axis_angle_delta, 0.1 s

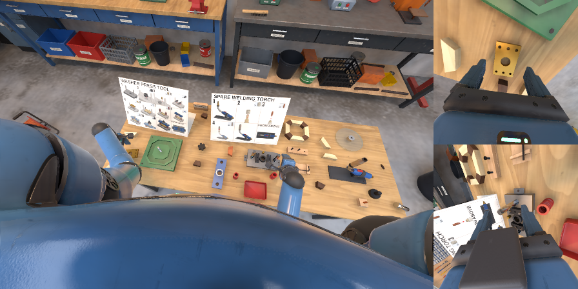R 422 -282 137, 63 -12 -76, -77 -3 -63, 65. L 379 595 60, 0 0 -100, -97 -25 0, 82. Base. Camera 91 10 923, 43 7 -90, 17 -99 0

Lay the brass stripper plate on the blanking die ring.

right position: 0.0 0.0 0.0
left position: 0.0 0.0 -0.2; rotation: 0.27 -0.41 0.87 0.1; gripper: 7.4
base: 0.0 0.0 0.0
